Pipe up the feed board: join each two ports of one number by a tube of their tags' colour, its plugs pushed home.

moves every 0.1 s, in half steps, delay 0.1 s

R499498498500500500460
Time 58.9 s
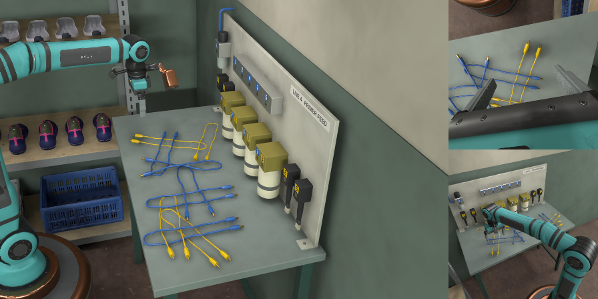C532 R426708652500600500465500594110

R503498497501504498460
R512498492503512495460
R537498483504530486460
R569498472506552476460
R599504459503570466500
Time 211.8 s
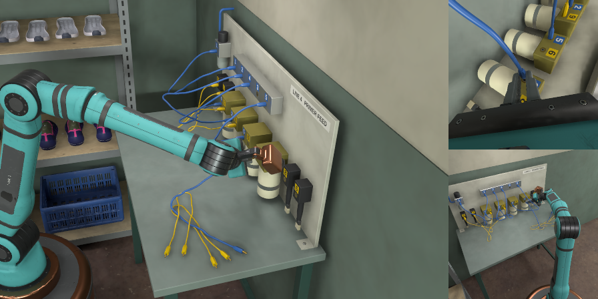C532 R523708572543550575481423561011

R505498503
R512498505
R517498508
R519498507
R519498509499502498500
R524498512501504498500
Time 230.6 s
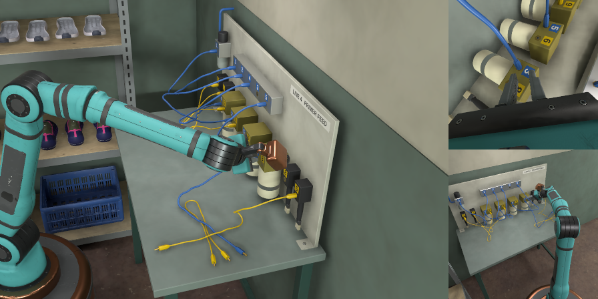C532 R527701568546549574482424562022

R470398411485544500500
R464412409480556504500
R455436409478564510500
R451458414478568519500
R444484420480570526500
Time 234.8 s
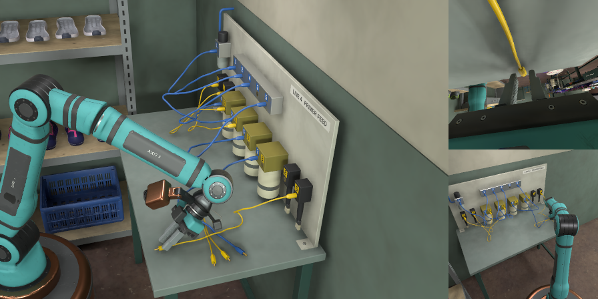C532 R460742509434571474537500407022

hold
R496496501500500500478
hold
hold
R498498501
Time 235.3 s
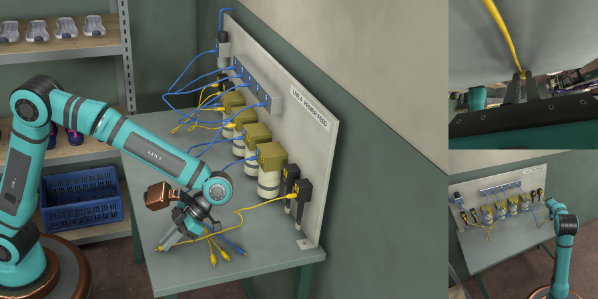C532 R460743509434570474537500407011

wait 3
R496482501
R490460503500498500500
R477424509502484499500
R463392515504466501500
R451370524507448502500
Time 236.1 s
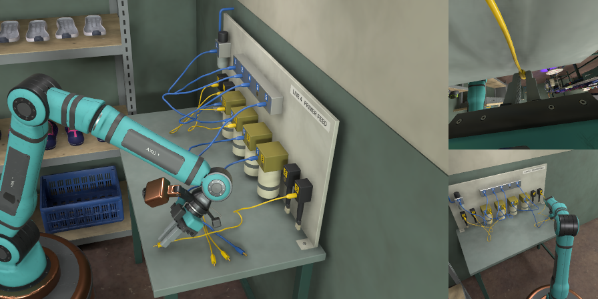C532 R459738509434570473539501408011

R442360531507436504500
R444364539505430505500
R449370546506428507500
R457380554504426507500
R465390558504426507500
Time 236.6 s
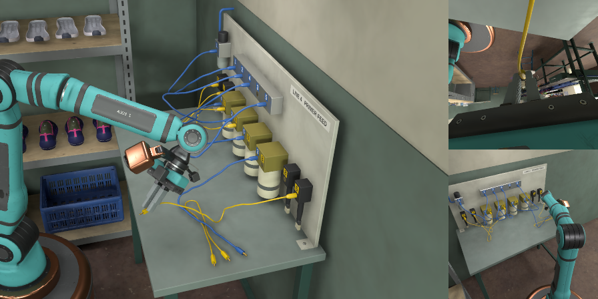C532 R449711515450571451574506433011

R474402563504426507500
R484410567504426507500
R496422572503426510500
R505430576503424510500
R516440579500424508500
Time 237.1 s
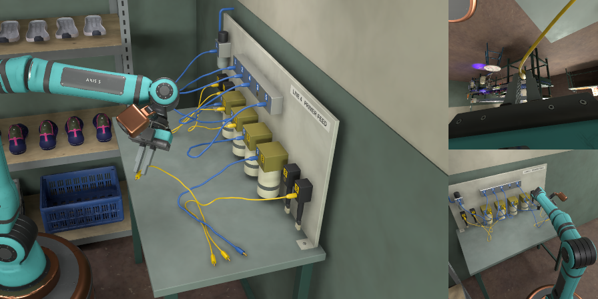C532 R445691528477571433597513481011

R525448580500426508500
R536458583498426509500
R546468587498426509500
R555478590498424509500
R564486592498424507500
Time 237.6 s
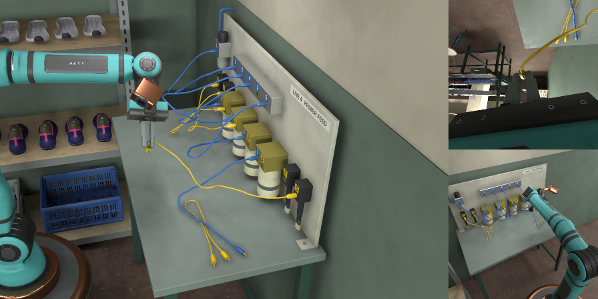C532 R450681545510570429592521533011

R575496595496424507500
R584506597495426505500
R594516598495426505500
R603526598495424504500
R613536597495424504500
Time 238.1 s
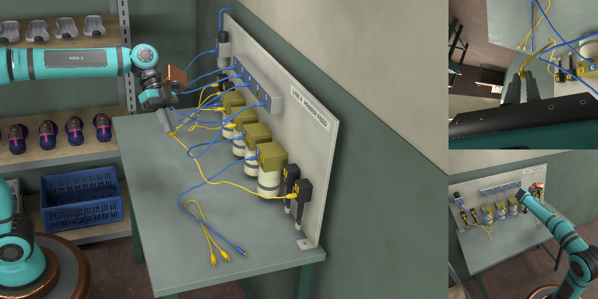C532 R466680565541569440561528574011

R619546595494424502500
R624556592494426502500
R629564586494428500500
R630572575494430500500
R627578566494434500500
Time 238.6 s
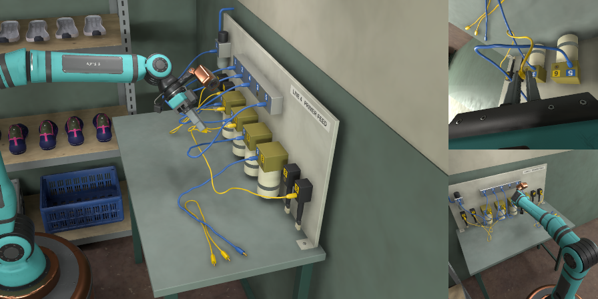C532 R490690584565568465514534593011

R613580547496442499500
R596574529495452497500
R568556512497466497500
R544538502499478498500
R522520498
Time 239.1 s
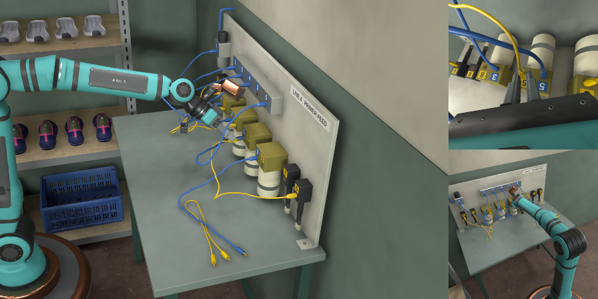C532 R513705594574566490477539589011

hold
hold
hold
hold
hold
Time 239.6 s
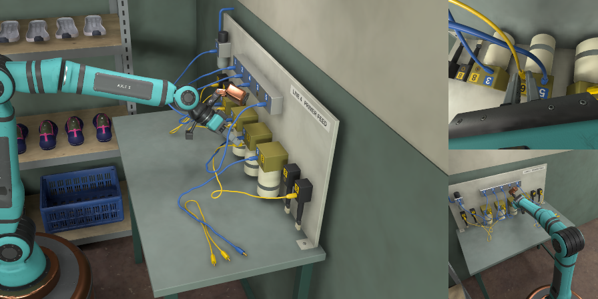C532 R516708594575566494473539588011

R498498499
R498500499
hold
hold
hold
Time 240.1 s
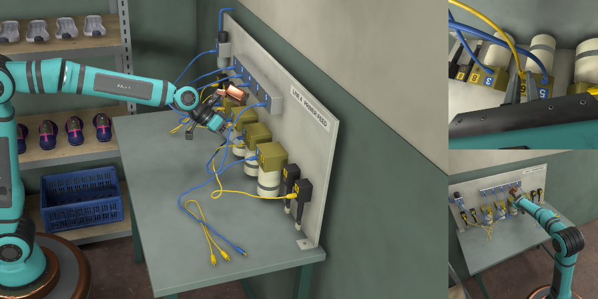C532 R515708594575566493473539588011

R507496502
R514496504500498500500
R521498507
R521500507499498498500
R523500508501500496500
R527500507501498496500
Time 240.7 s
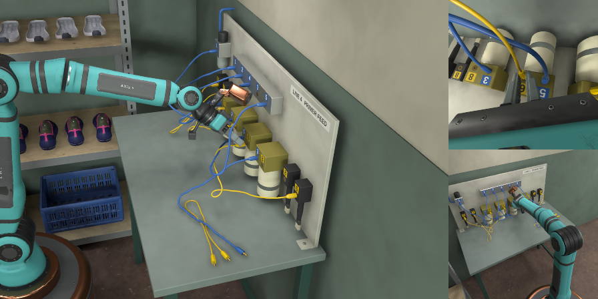C532 R518708595574567494472539588011

R531502508502498493500
R531502508
hold
hold
hold
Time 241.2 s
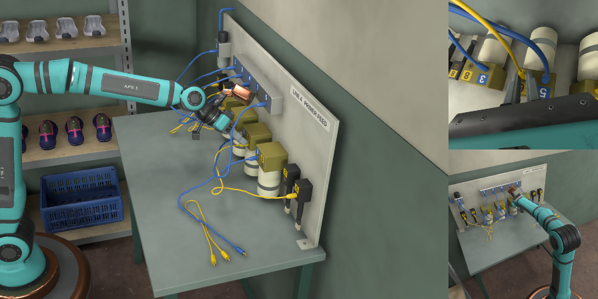C532 R521708595575566494473539588011

hold
R509500502501498498500
R500498500500500500500
R498496501
R498496501
hold
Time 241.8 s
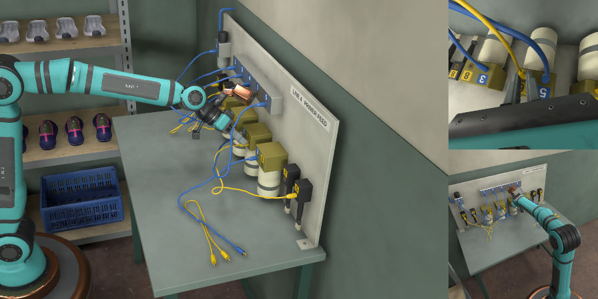C532 R521708595574566494473539588011

hold
R498496501500500500511
hold
hold
hold
R494490500
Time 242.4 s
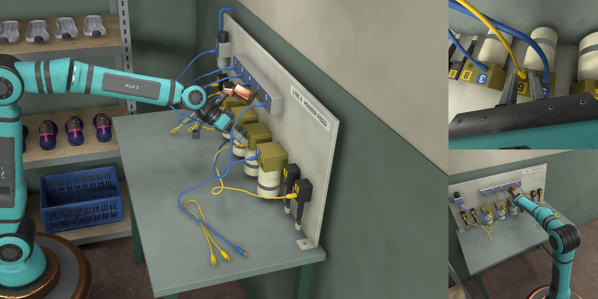C532 R521708596574567494472539588022

R485478498
R466458491
R440438478
R413432458502506499500
R394438435505518503500
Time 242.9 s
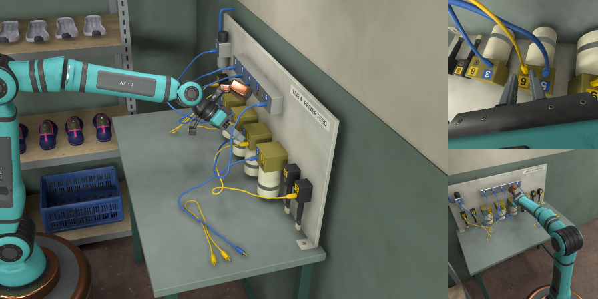C532 R517703594574567494472539588022

R387458416510534505500
R386478399515548510500
R393496387520560511500
R400510377524570510500
R411520369525576507500
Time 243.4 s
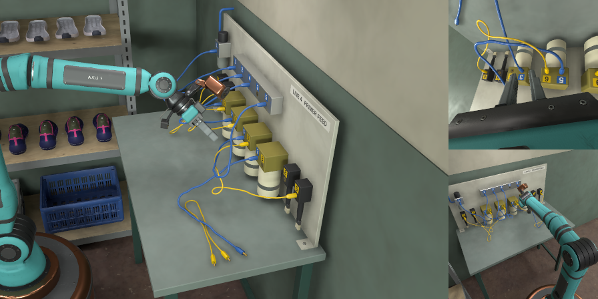C532 R495695577569570483493531595022

R424532364529580506500
R441540359530582504500
R461548357530582502500
R485554359527576499500
R507558363524568495500
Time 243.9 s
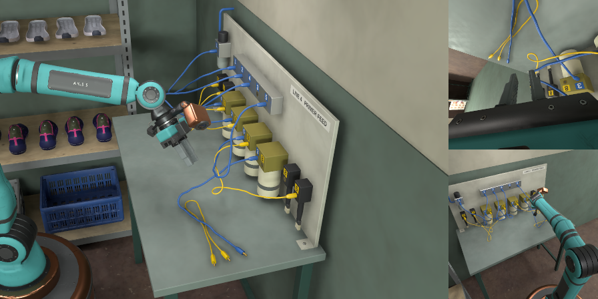C532 R480702550551578465544511589022

R531562368517552495500
R555562378510532497500
R577562391504516499500
R595560404
R607558417
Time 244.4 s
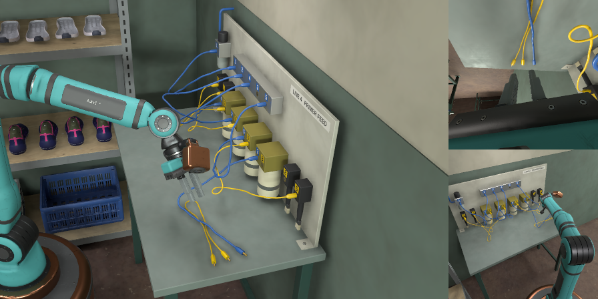C532 R486714523540582459572500570022

R618560431
R613560445
R600558463
R573550477
R544538487
